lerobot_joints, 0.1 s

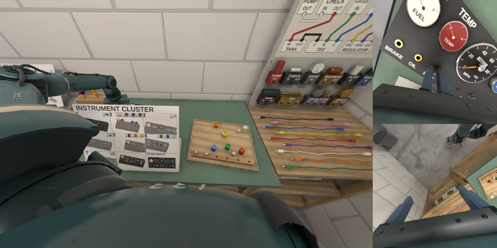R joints 18 120 -1 99 122 -102 8, 313 -475 445, 0 0 -100, 0 100 0, 110. L joints 84 79 -114 63 104 -63 -152, 377 633 70, 0 -1 -100, 73 -69 1, 11. Torso joints 501. Base. Head 31 47. Camera 97 41 578, 58 35 -73, 52 -86 0
{"right_j1.pos": 17.5, "right_j2.pos": 120.0, "right_j3.pos": -0.7, "right_j4.pos": 99.3, "right_j5.pos": 121.9, "right_j6.pos": -102.0, "right_j7.pos": 7.9, "right_grip.pos": 100, "left_j1.pos": 83.7, "left_j2.pos": 78.6, "left_j3.pos": -113.8, "left_j4.pos": 62.8, "left_j5.pos": 104.0, "left_j6.pos": -63.0, "left_j7.pos": -152.4, "left_grip.pos": 10, "t1.pos": 501.0, "forward.pos": 0.0, "left.pos": 0.0, "turn_left.pos": 0.0, "pan.pos": 31.0, "tilt.pos": 47.1}

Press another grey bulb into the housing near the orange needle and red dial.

{"right_j1.pos": 17.5, "right_j2.pos": 120.0, "right_j3.pos": -0.7, "right_j4.pos": 99.3, "right_j5.pos": 121.9, "right_j6.pos": -102.1, "right_j7.pos": 7.9, "right_grip.pos": 100, "left_j1.pos": 83.8, "left_j2.pos": 78.8, "left_j3.pos": -113.6, "left_j4.pos": 63.1, "left_j5.pos": 103.8, "left_j6.pos": -63.1, "left_j7.pos": -152.3, "left_grip.pos": 0, "t1.pos": 501.4, "forward.pos": -0.1, "left.pos": 0.0, "turn_left.pos": 0.0, "pan.pos": 30.9, "tilt.pos": 47.0}
